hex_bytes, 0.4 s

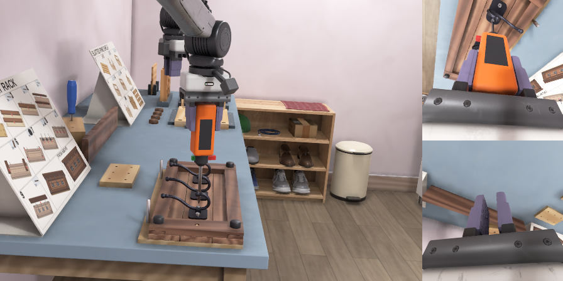R -109 233 1722, 0 100 0, 64 0 -77, 15. L -1 248 1081, 0 100 0, -96 0 -28, 42. Base. Camera 462, 2 25 97, 100 -6 0

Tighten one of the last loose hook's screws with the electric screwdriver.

800800800800800800D6280080484C800800800A8F800800800
